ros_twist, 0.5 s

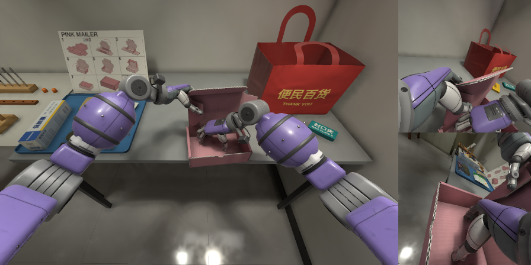R 544 -54 776, 1 1 -100, 39 92 1, 84, tips 15 -3 125, 21 93 126, 4 100 125, -12 97 121. L 601 -6 915, -21 -74 -64, -96 27 1, 21, tips 15 -28 125, 23 -68 127, 3 -59 126, -12 -53 120. Base. Head 0 49. Camera 176 0 1265, 66 0 -75, 0 -100 0

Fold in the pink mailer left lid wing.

right_twist: {linear: {x: 0.000, y: 0.000, z: 0.000}, angular: {x: 0.00, y: 0.00, z: 0.00}}
right_gripper: {position: 0.070}
right_thumb: {thumb_x: 0.000, thumb_y: 0.000, thumb_z: 0.000}
right_index: {index_x: 0.000, index_y: 0.000, index_z: 0.000}
right_middle: {middle_x: 0.000, middle_y: 0.000, middle_z: 0.000}
right_ring: {ring_x: 0.000, ring_y: 0.000, ring_z: 0.000}
left_twist: {linear: {x: 0.000, y: 0.000, z: 0.000}, angular: {x: 0.00, y: 0.00, z: 0.00}}
left_gripper: {position: 0.000}
left_thumb: {thumb_x: 0.001, thumb_y: -0.003, thumb_z: 0.000}
left_index: {index_x: 0.000, index_y: 0.000, index_z: 0.000}
left_middle: {middle_x: 0.001, middle_y: 0.002, middle_z: -0.001}
left_ring: {ring_x: 0.000, ring_y: 0.000, ring_z: 0.000}
cmd_vel: {linear: {x: 0.000, y: 0.000}, angular: {z: 0.000}}
head: {pan: 0.00, tilt: 0.00}
